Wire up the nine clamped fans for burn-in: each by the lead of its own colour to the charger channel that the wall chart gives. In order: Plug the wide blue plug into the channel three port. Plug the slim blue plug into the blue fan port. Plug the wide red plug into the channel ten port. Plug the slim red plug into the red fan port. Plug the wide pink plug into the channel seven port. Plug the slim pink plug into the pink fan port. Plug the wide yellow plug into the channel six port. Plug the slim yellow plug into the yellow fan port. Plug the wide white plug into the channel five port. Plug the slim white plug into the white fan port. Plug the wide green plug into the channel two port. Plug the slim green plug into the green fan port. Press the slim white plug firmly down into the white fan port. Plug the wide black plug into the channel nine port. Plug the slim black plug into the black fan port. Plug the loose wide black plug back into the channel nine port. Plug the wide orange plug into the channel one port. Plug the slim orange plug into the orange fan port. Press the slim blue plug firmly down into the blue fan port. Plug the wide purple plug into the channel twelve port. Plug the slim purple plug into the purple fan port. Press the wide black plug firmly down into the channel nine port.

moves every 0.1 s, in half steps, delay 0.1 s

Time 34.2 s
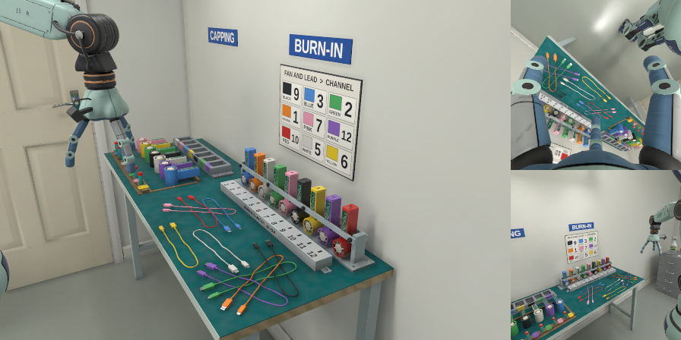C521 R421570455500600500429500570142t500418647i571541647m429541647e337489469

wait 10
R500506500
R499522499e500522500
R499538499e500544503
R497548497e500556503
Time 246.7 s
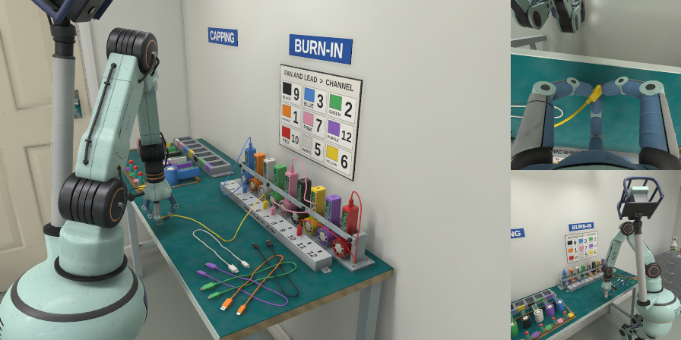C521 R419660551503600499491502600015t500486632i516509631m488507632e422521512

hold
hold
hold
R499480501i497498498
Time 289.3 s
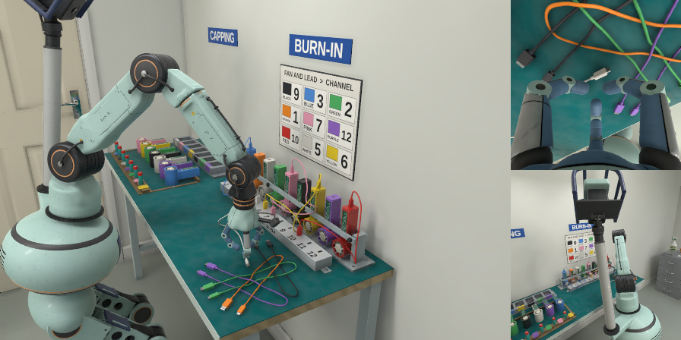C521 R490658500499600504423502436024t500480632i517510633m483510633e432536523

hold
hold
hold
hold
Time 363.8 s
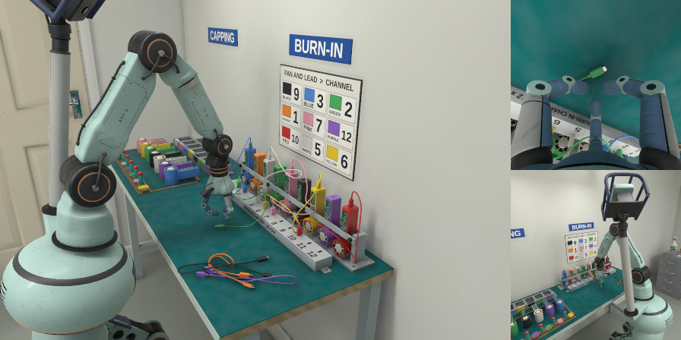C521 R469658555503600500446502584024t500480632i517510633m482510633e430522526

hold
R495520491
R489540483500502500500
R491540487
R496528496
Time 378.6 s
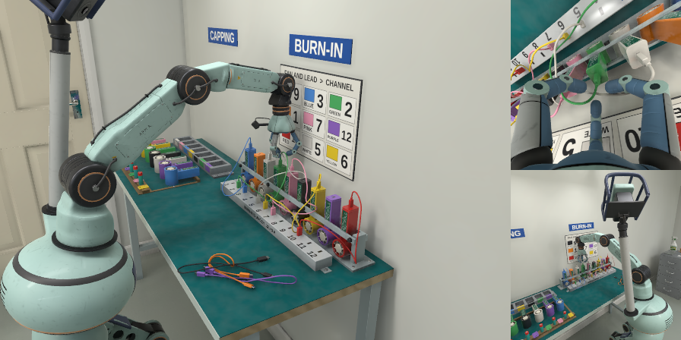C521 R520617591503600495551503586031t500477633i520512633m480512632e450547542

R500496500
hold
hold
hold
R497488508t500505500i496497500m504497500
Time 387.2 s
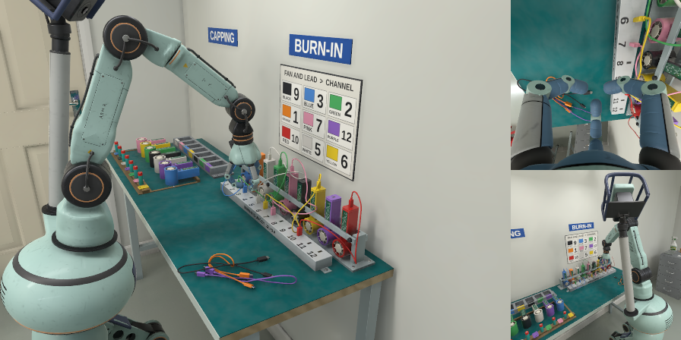C521 R493625533509599505599492489026t500479633i518511633m482511633e419513509

R536550385503542497500
R533570397503538497500
R528588418504534499500
R516594447503526500500
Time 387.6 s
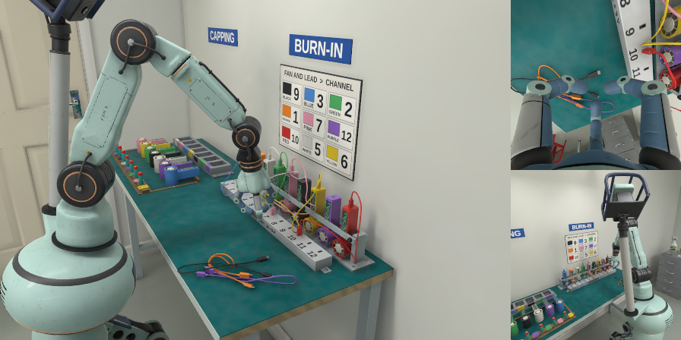C521 R500636508512599507590492457026t500479633i518511633m482511633e428516505

R508588476501518499500
R503574492499510499500
R501552499
R500528500
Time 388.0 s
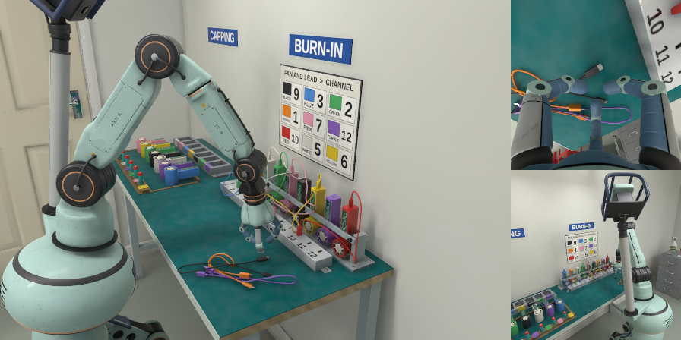C521 R503655500513599507583493444026t500479633i518511633m482511633e442524502

R500508500
hold
hold
R504522513
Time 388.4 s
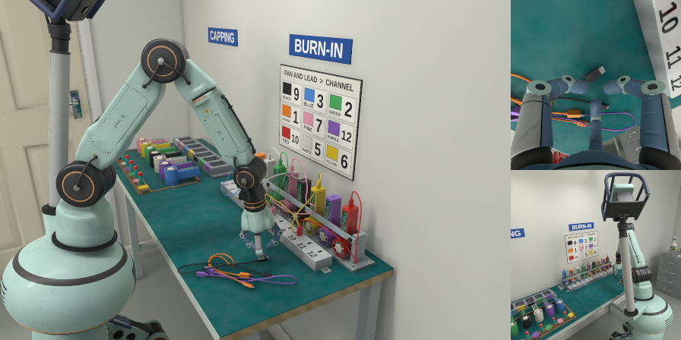C521 R503658500513599506583493444026t500479633i518511633m482511633e444526502

R508542523
R506542519
R501530507
R499518499
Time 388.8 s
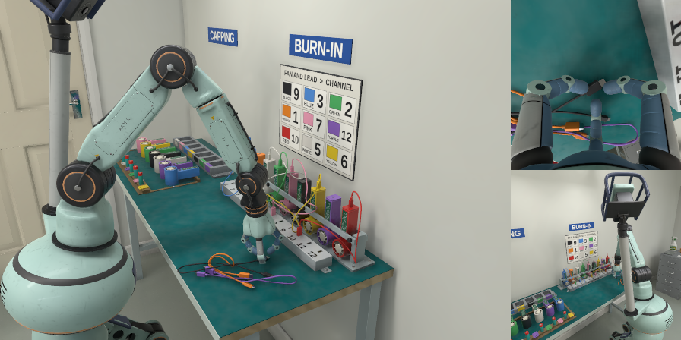C521 R504665504513599506583493444026t500479633i518511633m482511633e449530504

R499512499
R500508500
hold
R500506500i501500501
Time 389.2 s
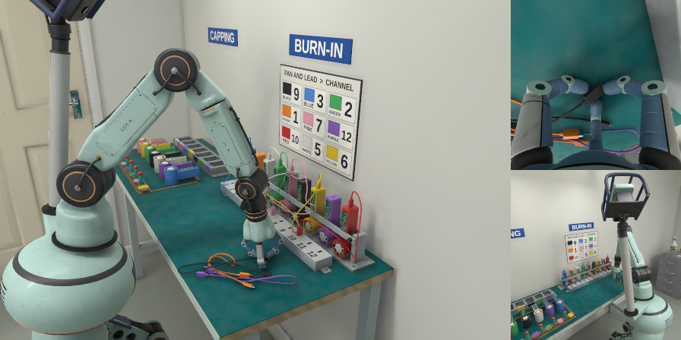C521 R504668504513599506583492444026t500479633i518510632m482511633e451531504

hold
hold
Rt500505500i497498501m504497500
hold
Ri497498501m504497500
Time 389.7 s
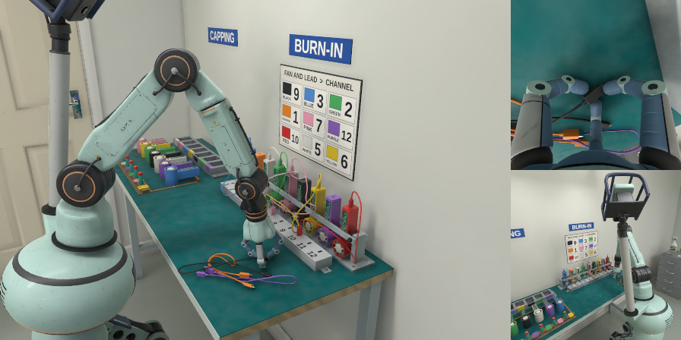C521 R504668504513599506583492444024t500480633i518510632m483510633e451531504

R497506500t500498500i497498501m504498500
Ri497498501m501500500
hold
Ri496498501m499500500
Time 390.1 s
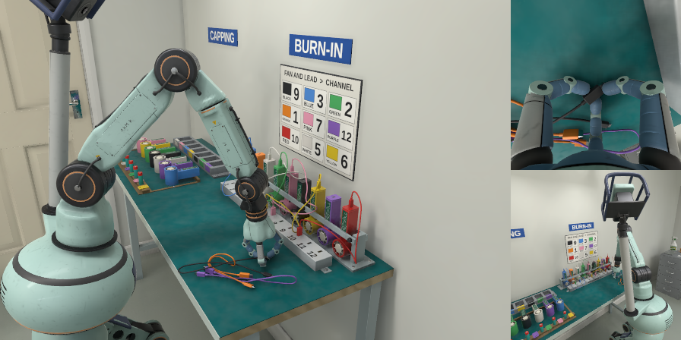C521 R504668504514599506583492444021t500480633i516509632m486508633e451531504

hold
R496508498t500501500i500500501m501499500
Rt500503499i498499499m504498498
Rt500505498i495497498m507496496
Rt500505497i494496497m507496495
Rt500504498m506496496
Ri495497499
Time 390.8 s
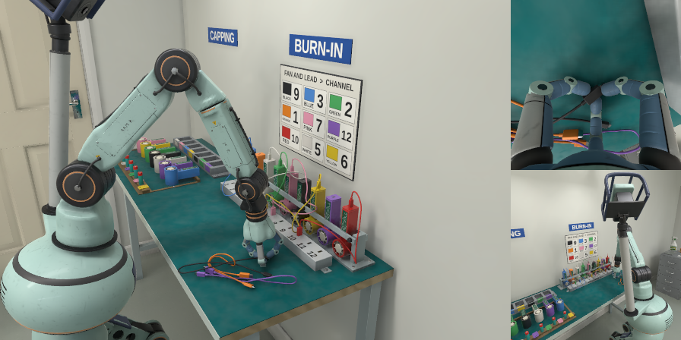C521 R504668504514599506583492444017t500483632i515508630m488508632e451531504

Ri496498500
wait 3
R497502500
R497494500
R497482500
R499472499i498499500m504496497
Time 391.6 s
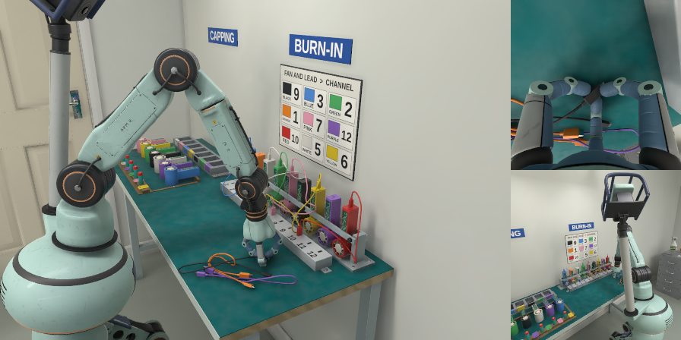C521 R504667504513599506583493444016t500483632i513508631m488508632e450531504

R500466500t500502498i499500500m503496497
R500466500m503496498
R500474500
R500488500t500503499
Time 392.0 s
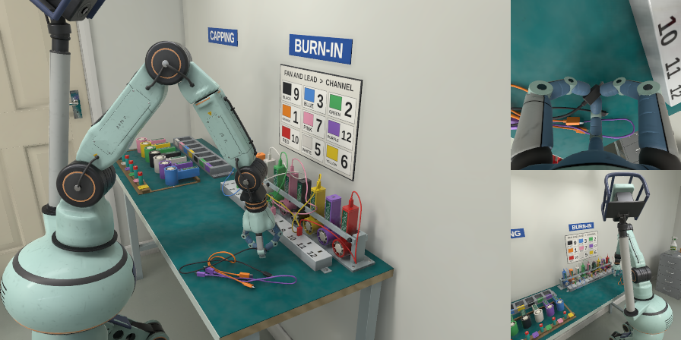C521 R504660504513599506583492444016t500482632i513508631m488507632e446527504

hold
hold
hold
R500480500t500504498i498499499m504495496
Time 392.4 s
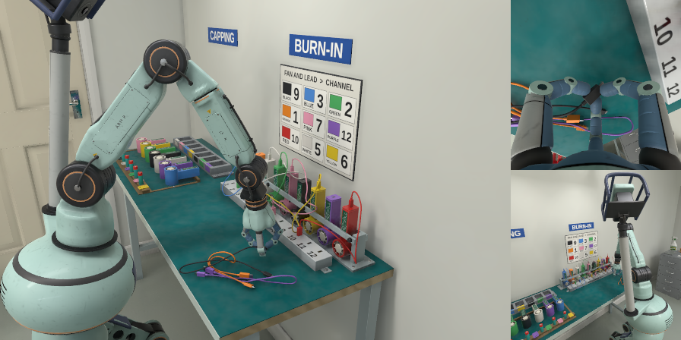C521 R504659504513599506583493444016t500482632i513508631m488507632e445526504

R500456500
R497428500500492500500
R494408503499484499500
R493392504494472497500m505495496
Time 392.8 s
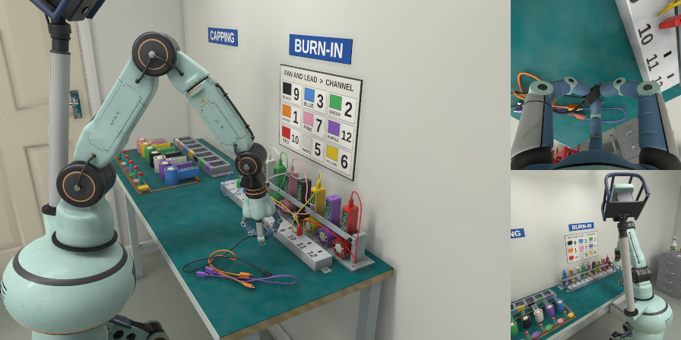C521 R503647504513599507585492448016t500483632i513508631m488507632e439522504

R490382507493464495500t500505497i497498498m505494496
R486380508493456495500i496498498m506494495
R484376506492450497500t500506497i496497498
R483380508490446498500
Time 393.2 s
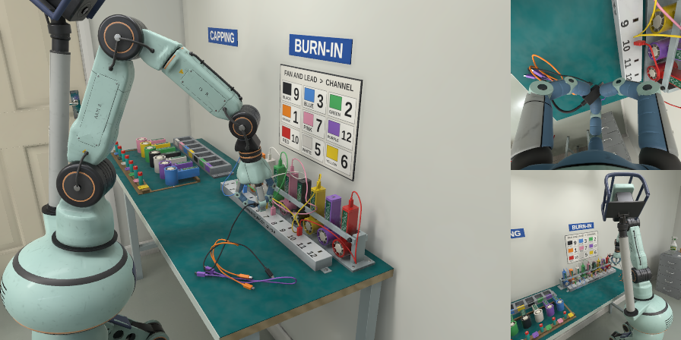C521 R500622505516599506596486475015t500483632i513507631m488507632e420513504

R483380511489444497500
R483380511490442495500
R481380509489440497500
R484376509487440495500
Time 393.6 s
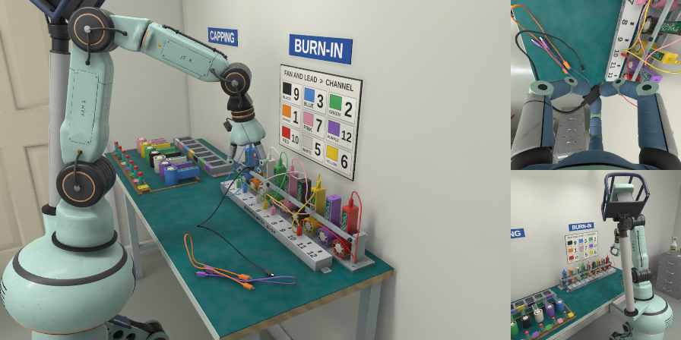C521 R496595507517598505597482518015t500483632i512507631m488507632e404508504

R487380509487442495500
R488376508487442495500
R487378507489444497500
R488380505490448498500
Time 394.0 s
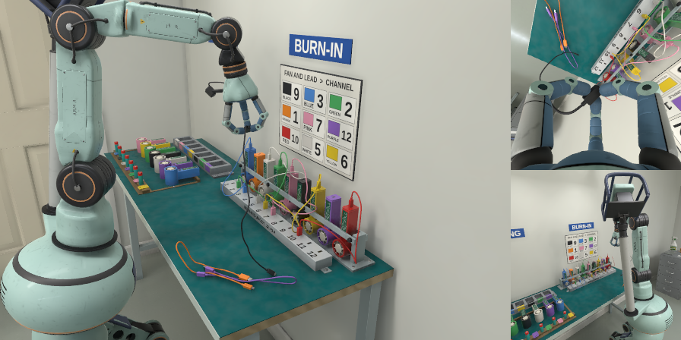C521 R493568509520598503579482558015t500483632i513507631m488507632e394507504

R491378505490454498500
R494376505490458498500
R494378505490466498500
R496394504494480500500
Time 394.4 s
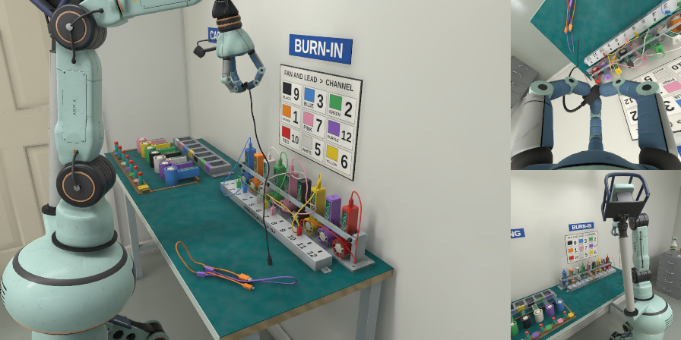C521 R490541510521598502555486582015t500483632i513507631m488507632e394507504

R496412504499490501500
R500436503
R500452503
R501476501
